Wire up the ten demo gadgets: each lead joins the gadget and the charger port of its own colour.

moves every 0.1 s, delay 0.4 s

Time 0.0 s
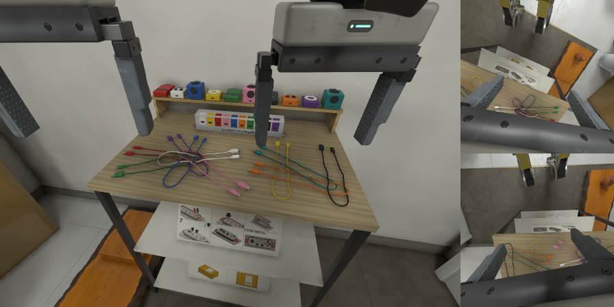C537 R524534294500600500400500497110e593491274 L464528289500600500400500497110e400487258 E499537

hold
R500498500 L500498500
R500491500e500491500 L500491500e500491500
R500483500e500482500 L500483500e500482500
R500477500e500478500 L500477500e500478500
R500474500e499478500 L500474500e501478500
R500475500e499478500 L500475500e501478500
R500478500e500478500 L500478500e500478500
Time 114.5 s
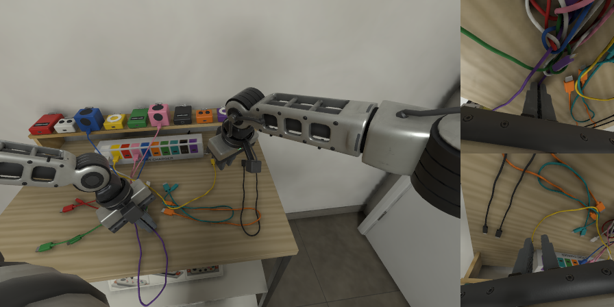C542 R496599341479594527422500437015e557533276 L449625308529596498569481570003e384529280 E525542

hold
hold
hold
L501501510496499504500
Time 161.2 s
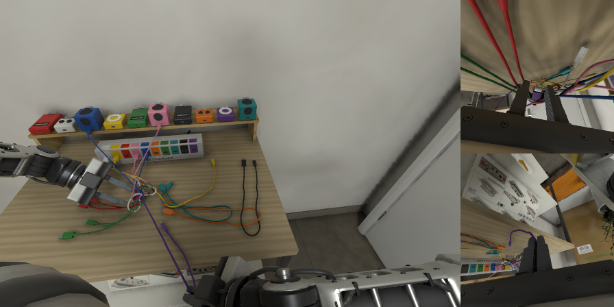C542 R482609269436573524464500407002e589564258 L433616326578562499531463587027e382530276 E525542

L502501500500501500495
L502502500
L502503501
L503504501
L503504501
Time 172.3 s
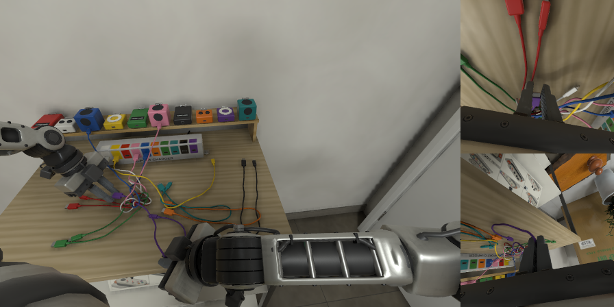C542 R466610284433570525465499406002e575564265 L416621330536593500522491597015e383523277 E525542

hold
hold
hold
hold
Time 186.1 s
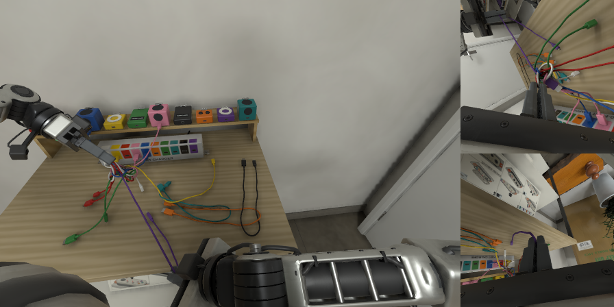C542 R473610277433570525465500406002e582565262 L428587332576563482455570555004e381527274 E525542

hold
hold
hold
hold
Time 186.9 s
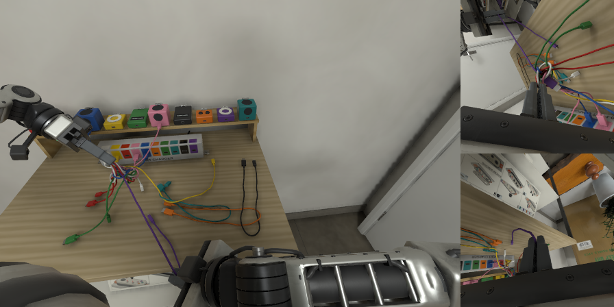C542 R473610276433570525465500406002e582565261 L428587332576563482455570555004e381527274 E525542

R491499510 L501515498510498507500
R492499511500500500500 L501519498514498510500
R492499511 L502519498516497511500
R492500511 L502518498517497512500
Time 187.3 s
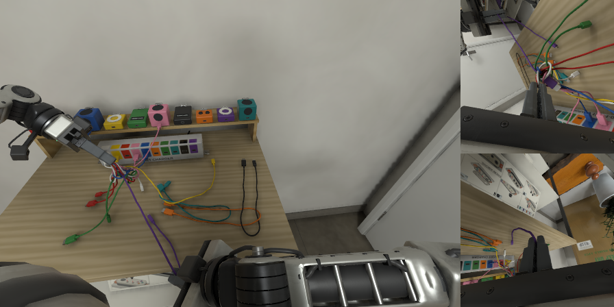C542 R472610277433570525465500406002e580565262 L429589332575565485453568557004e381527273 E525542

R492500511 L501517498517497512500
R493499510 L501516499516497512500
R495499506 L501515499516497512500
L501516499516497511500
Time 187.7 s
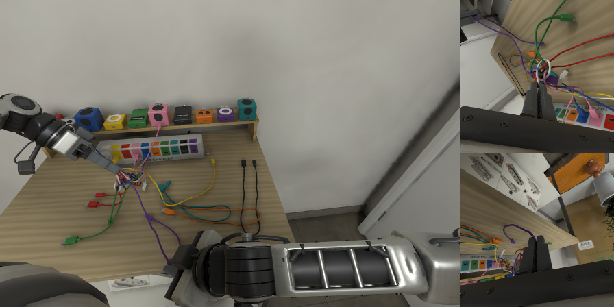C542 R469610282433570525465500406002e577564265 L429596331565576502442547566004e379522266 E525542

L501515499515497510500
L500514500513497509500
L501512500511498507500
L503513499
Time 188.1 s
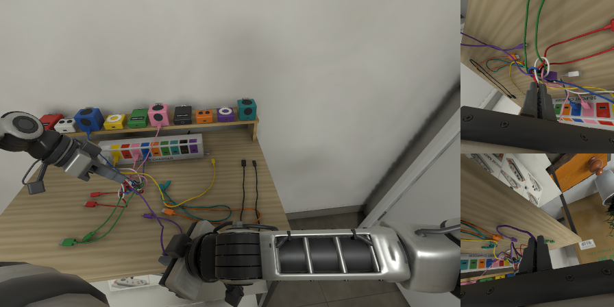C542 R466610285433570525465500406002e574563266 L430603330550584524433519572004e379517262 E525542

L504513499502500501500
L501510500
L500506500
hold
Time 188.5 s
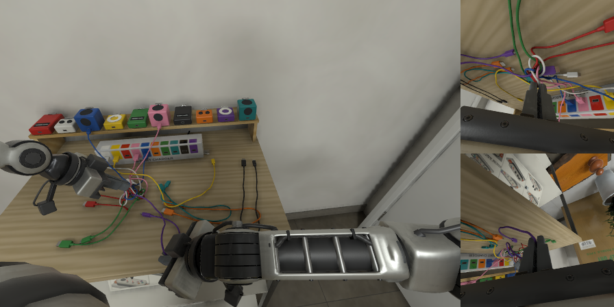C542 R466610285433570525465500406002e574563266 L431609330539583540430499571004e382512267 E525542

L499501500
hold
hold
hold
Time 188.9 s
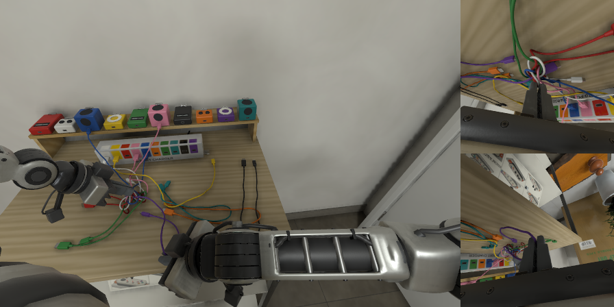C542 R466610285433570525465500406002e574563266 L432613330539583541430498571004e382514269 E525542

hold
L500500501500500500515
hold
L499500500
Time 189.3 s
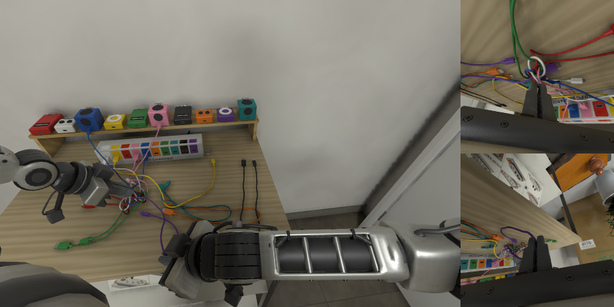C542 R466610285433570525465500406002e574563266 L431613329539583540430498571004e382514269 E525542

hold
hold
L500498499
L500495499
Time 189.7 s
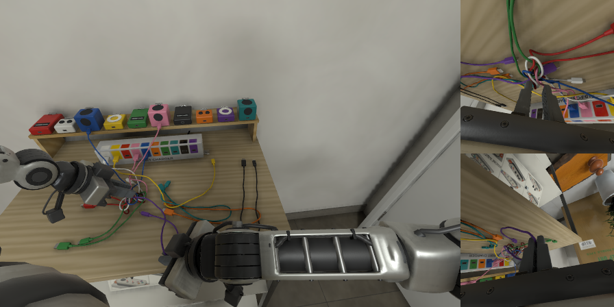C542 R466610285433570525465500406002e574563266 L431613330539583540430498571019e382514269 E525542

L500493499496498503500
L499492500491496507500
L498491501488495509500
L497491501487494510500
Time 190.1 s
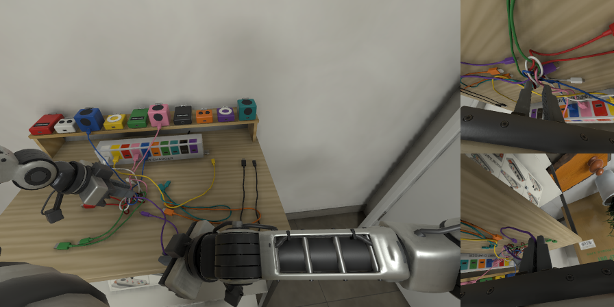C542 R466610285433570525465500406002e574563266 L431612329539583540430498571019e382513268 E525542

L496492501488494509500
L496493502490495508500
L497495502493497505500
L497497501495499503500
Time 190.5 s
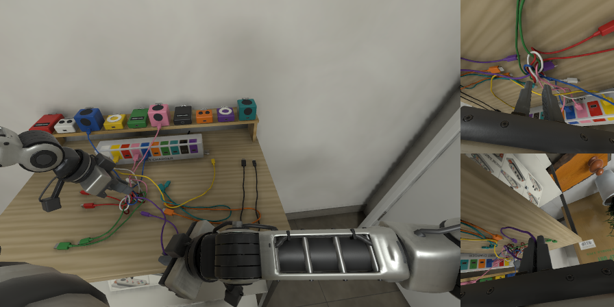C542 R466610285433570525465500406002e574563266 L430609329525592529425500566019e382512269 E525542

hold
L500500500
hold
hold
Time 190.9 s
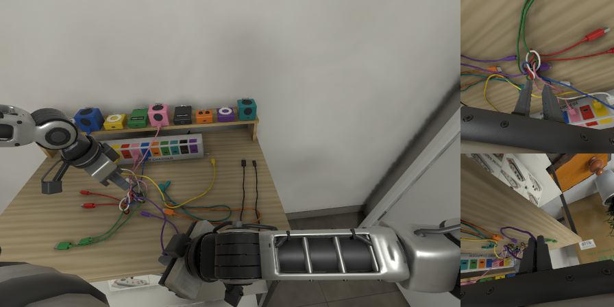C542 R466610285433570525465500406002e574563266 L429606330516597519422501562019e382515271 E525542

L499501501501507498500
L497502501501515496500
L496503502501522495500
L496504502501528494500
L497505501501531493500
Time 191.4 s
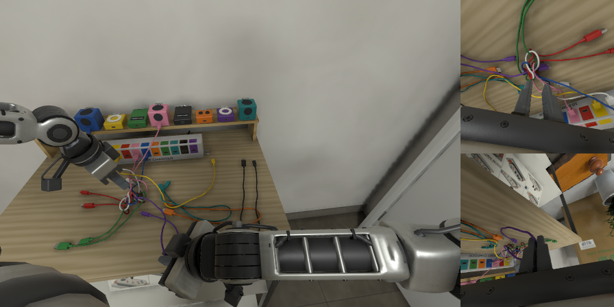C542 R466610285433570525465500406002e574563266 L429606330518597518424502565019e382515271 E525542

L497505501502531492500
L497504501502531492500
L497504501502531493500
L497505501502532493500
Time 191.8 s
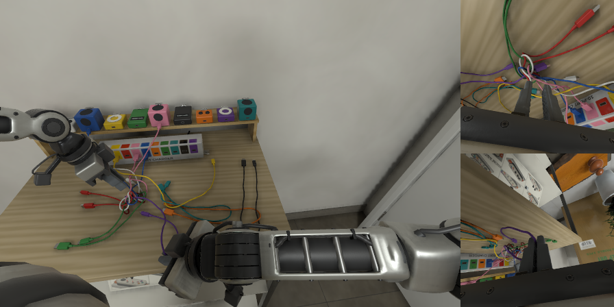C542 R466610285433570525465500406002e574563266 L427608331532594509455506589019e382517271 E525542

L497506501501532493500
L496506501501531493500
L496507501502530493500
L496509501502528493500
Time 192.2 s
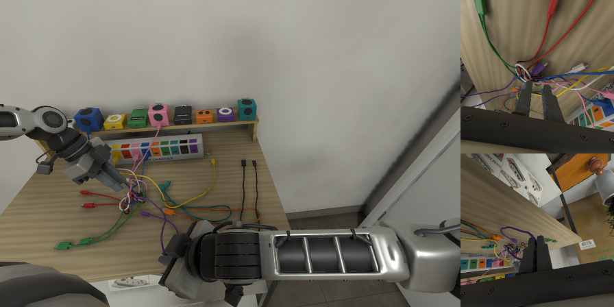C542 R466610285433570525465500406002e574563266 L426610331543590494500506600019e382524275 E525542

L496510502501524494500
L495511503501515497500
L495511503
R500500500 L496509501
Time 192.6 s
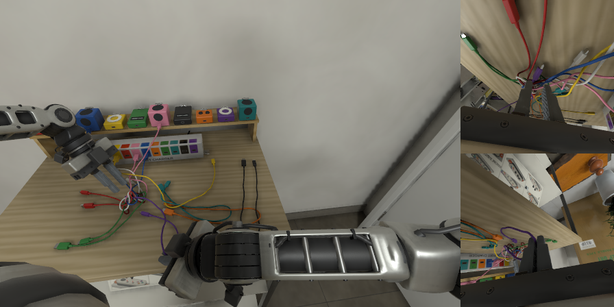C542 R466610285433570525465500406002e574563266 L424613332546585476543502590019e385533282 E525542

L498506501
L500503501
hold
hold
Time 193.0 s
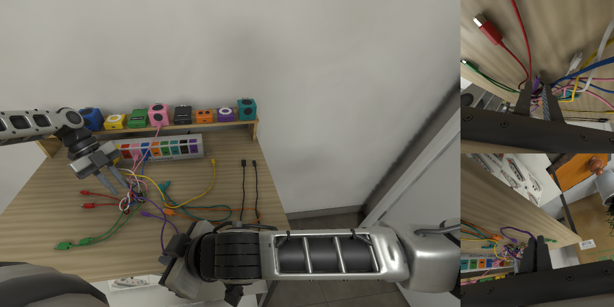C542 R466610285433570525465500406002e574563266 L422617333545584470555500583019e387538286 E525542

L501502500
L501504499
L502506498501501501500
L504507498
L504507498501501502500
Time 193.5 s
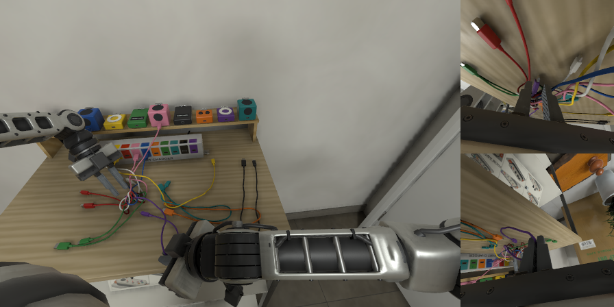C542 R466610285433570525465500406002e574563266 L422618333545584470555500584019e387538286 E525542

L504508498501501502500
L503507499501501501500
L503506499501501501500
L502504499
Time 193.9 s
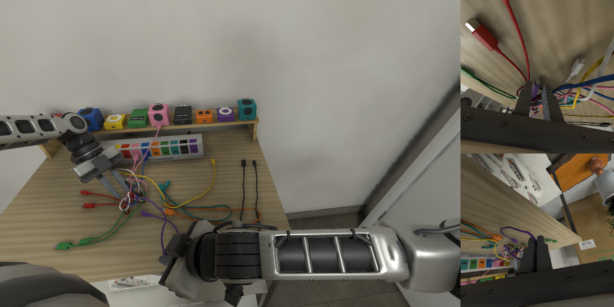C542 R466610285433570525465500406002e574563266 L423621332544585471556500583019e387539287 E525542

L502503499
hold
hold
hold
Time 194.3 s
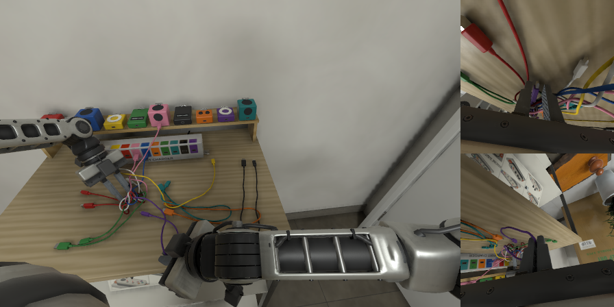C542 R466610285433570525465500406002e574563266 L425624332541587471557500582019e388540287 E525542

L500500500500500500482
hold
hold
hold
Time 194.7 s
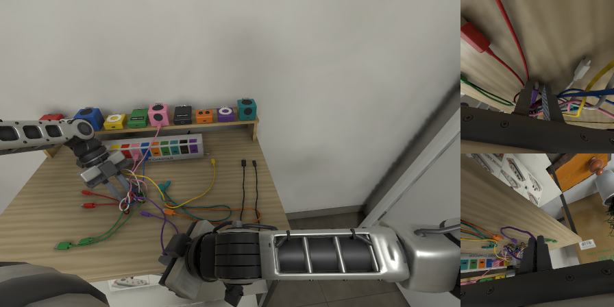C542 R466610285433570525465500406002e574563266 L425624331541587472557500582019e388540287 E525542

hold
hold
R503498497 L500497499502499499500
R505496494 L500494498503498497500
R506495493 L500492498504497496500
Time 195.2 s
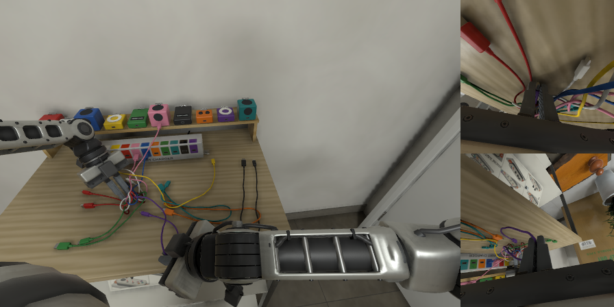C542 R466610285433570525465500406002e574563266 L425624331541587472557500582008e388540287 E525542

R505495493 L500492498504497497500
R505495493 L500493498504497497500
R506495493 L500493498504497496500
R506495493 L500492498504497496500
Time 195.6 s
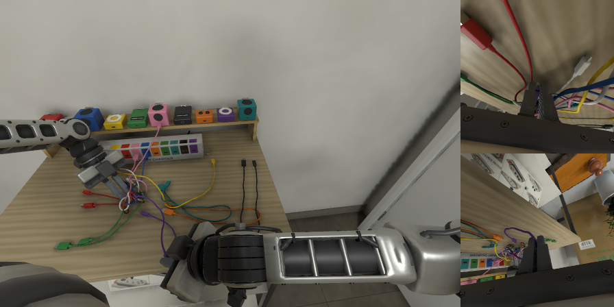C542 R468609283433570525465500406002e576563265 L425622331545586476555495583008e386537285 E525542

R505495493 L500492498505497496500
R505495493 L500493498504497496500
R505495493 L500493498504497497500
R505495493 L500492498504497497500
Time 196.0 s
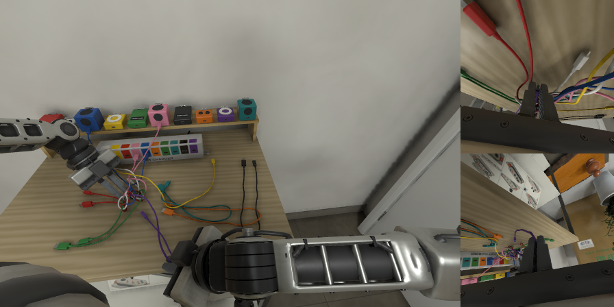C542 R470607280433570525465500406002e579562264 L425619330550585484551487585008e384532281 E525542

R506495493 L500492498505496497500
R506495493 L499491498509494498500
R505495493 L499489498512491500500
L498488498514490501500
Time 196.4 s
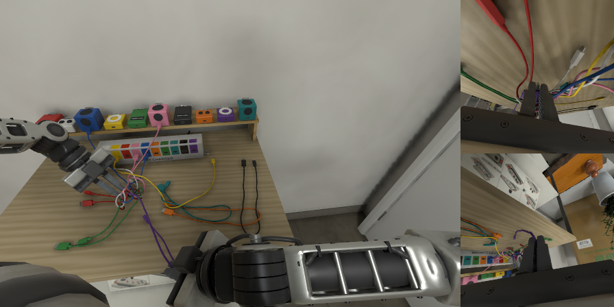C542 R473604277433570525465500406002e582562263 L425616329555583491546479586008e383527277 E525542

L498488499514490502500
L498489499514489502500e496486473
L498489498514489502500e495492470
L498488498515490501500e496495470
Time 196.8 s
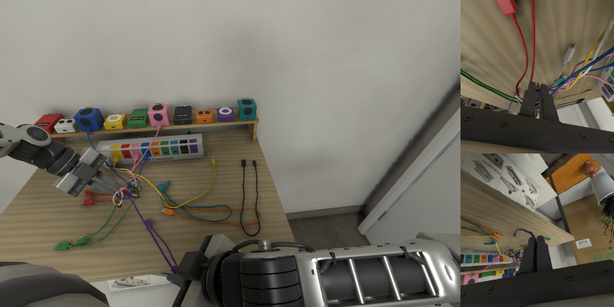C542 R474603275433570525465500406002e583562263 L425611328555583512535464586008e381518270 E525542

L498488498514490501500e497497472
L499489497514490501500e498500473
L499489497514490502500e498501473
L499489497514490502500
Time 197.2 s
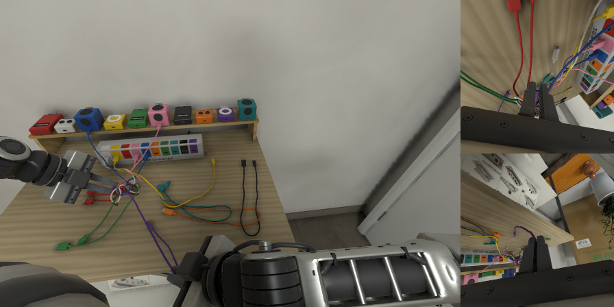C542 R474603275433570525465500406002e584562263 L424607328549579538523447581008e380513258 E525542

L500488497515490501500
L500489496514490501500e500507480
L499490497513491501500e499509481
L499493498508494501500e500507489
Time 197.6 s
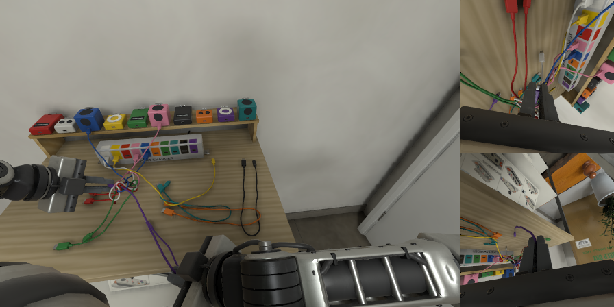C542 R475603275433570525465500406002e584562262 L423602327539569561513431571008e379513247 E525542

hold
hold
hold
hold
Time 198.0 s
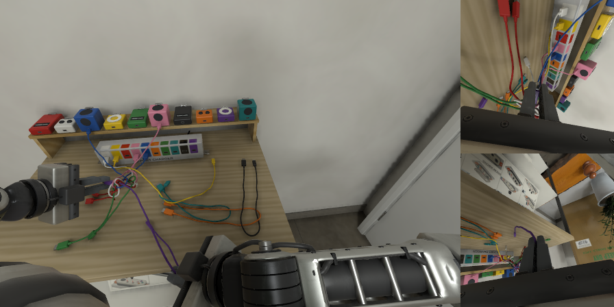C542 R475603275433570525465500406002e584562262 L423598326528558577506419559008e379516240 E525542

hold
hold
hold
hold
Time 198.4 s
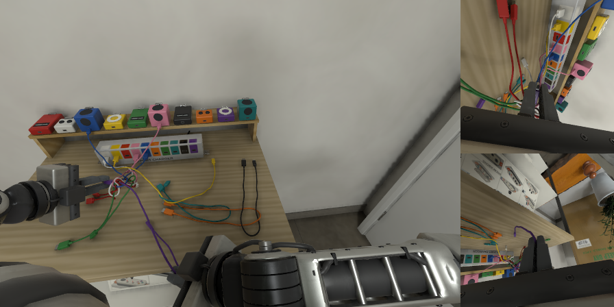C542 R475603275433570525465500406002e584562262 L423598326528558577505419559008e379516240 E525542

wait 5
L500499499500501500500
hold
hold
hold
hold
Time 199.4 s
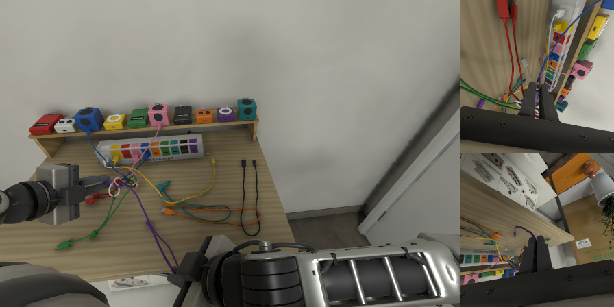C542 R475603274433570525465500406002e584562262 L423598326528558577506419559008e379516240 E525542

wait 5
R502499498 L501499498
R503499496 L501498496500501499500
R504499495e504498499 L501498494
R504500495e504497499 L502498494
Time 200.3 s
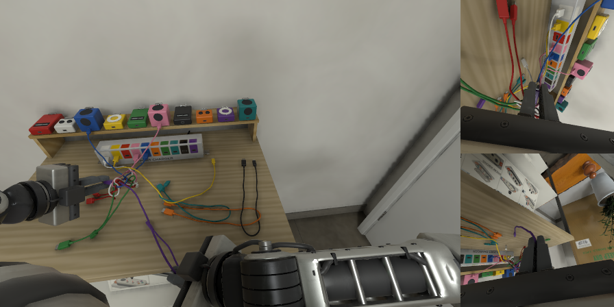C542 R475603274433570525465500406002e584562262 L423598325528558577506419558008e379516240 E525542

R504499495 L502498494500501499500
R504499495 L502497494
R504499494 L502497493500501498500
R504499494 L502497493
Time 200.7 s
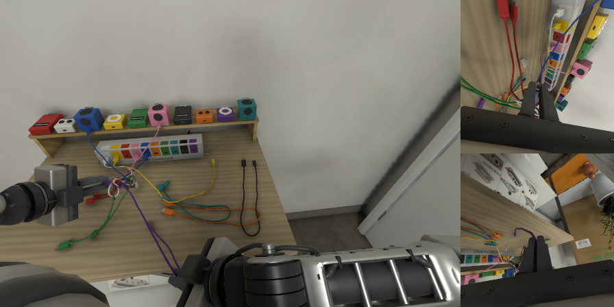C542 R476602273433570525465500406002e585561262 L423597324529557577505419558008e379516238 E525542

R504499494 L502497493
R504499494 L501496493500501499500
R504499494 L501497494
R504499494 L501497494
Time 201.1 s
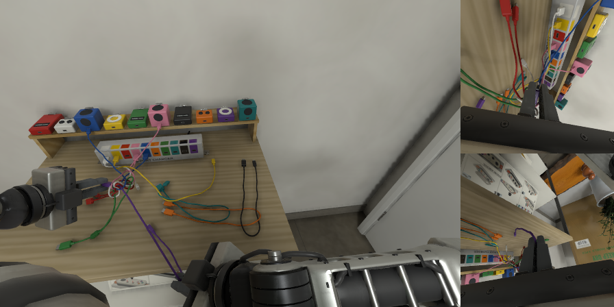C542 R477602271433570525465500406002e586561261 L423597322529556577504419558008e379517235 E525542

R505499494 L501497494500501499500
R506500493 L501496493
R499500500 L500499500500500500500
L499500502500500500500
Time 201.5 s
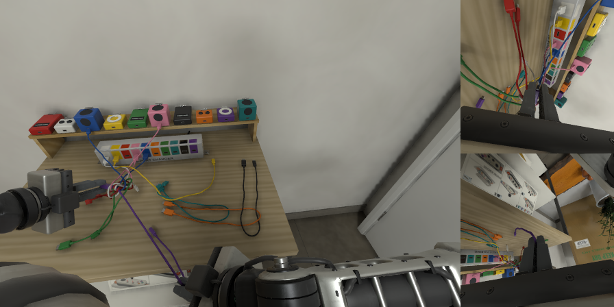C542 R479602269433570525465500406002e588562260 L424596320530556577504418558008e380516232 E525542

hold
hold
hold
hold
